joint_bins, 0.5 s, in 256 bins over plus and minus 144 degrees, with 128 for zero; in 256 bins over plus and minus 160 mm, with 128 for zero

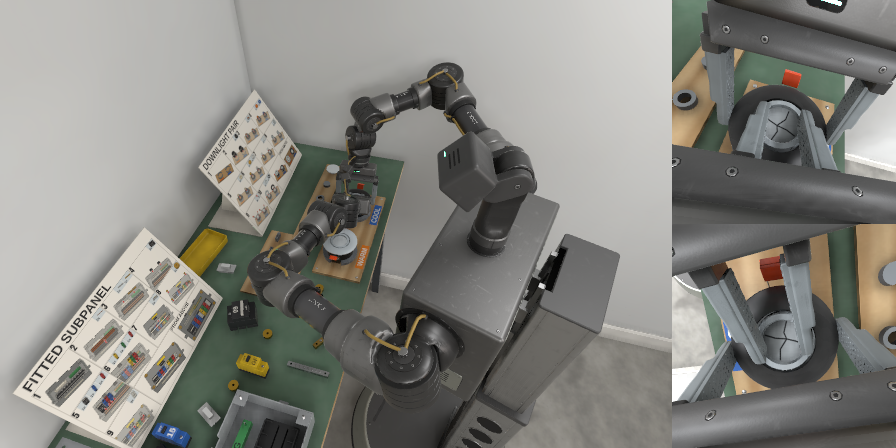R joints 104 47 -113 104 -64 21 38, 494 -282 56, -11 29 -95, 93 36 0, 102. L joints 76 -7 -94 87 -26 -29 -89, 491 -277 70, 31 -79 -53, -93 -36 0, 30. Torso joints 706. Base. Camera 5 557 1024, 37 -55 -75, -84 -54 -2

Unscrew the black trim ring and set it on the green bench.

129 128 127 128 128 129 128 213 128 128 128 128 128 128 128 69 128 128 128 128
